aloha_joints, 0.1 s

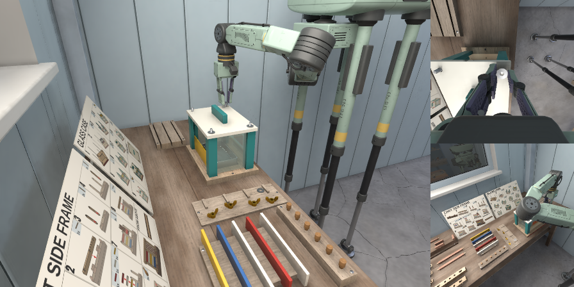R joints -59 108 69 134 -117 -91 12, 530 -73 938, 0 0 -100, -100 0 0, 21. Torso joints 617. Base. Camera 921 868 1252, -31 -84 -45, -94 35 -1
[-1.036, 1.884, 1.210, 2.343, -2.043, -1.592, 0.202, 0.18, 0.617, 0.000, 0.000, 0.000]

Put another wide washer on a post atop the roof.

[-1.035, 1.880, 1.219, 2.348, -2.033, -1.587, 0.199, 0.00, 0.617, 0.000, 0.000, 0.000]
